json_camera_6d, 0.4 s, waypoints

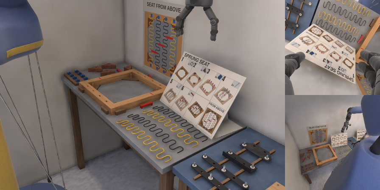R 226 -261 1128, 0 90 44, -84 -25 49, 128, tips 0 -76 177, 15 74 179, -15 74 179. Base. Camera 696, 0 -89 -45
{"arm": {"position": [0.226, -0.261, 1.128], "rotation": [-0.548, 0.369, -0.751, -0.836, -0.247, 0.489], "gripper": 0.128, "thumb": [0.000, -0.076, 0.177], "index": [0.015, 0.074, 0.179], "middle": [-0.015, 0.074, 0.179]}, "base": [0.000, 0.000, 0.000]}

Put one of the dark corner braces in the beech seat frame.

{"arm": {"position": [0.141, -0.125, 1.162], "rotation": [-0.547, 0.368, -0.752, -0.837, -0.248, 0.488], "gripper": 0.130, "thumb": [0.000, -0.077, 0.177], "index": [0.015, 0.076, 0.178], "middle": [-0.015, 0.076, 0.178]}, "base": [0.000, 0.000, 0.000]}
